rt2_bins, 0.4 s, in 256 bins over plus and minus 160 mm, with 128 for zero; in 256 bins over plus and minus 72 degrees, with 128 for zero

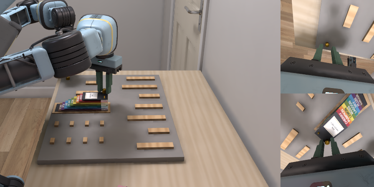R 495 79 882, -1 0 -100, -85 53 0, 22. L 357 311 864, 1 0 -100, -3 -100 0, 28. Base. Camera 473 -1041 1410, 12 89 -44, 99 -12 3

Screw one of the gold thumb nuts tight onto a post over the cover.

0 128 128 128 129 128 219 204 128 128 128 128 128 128 190 128 128 128
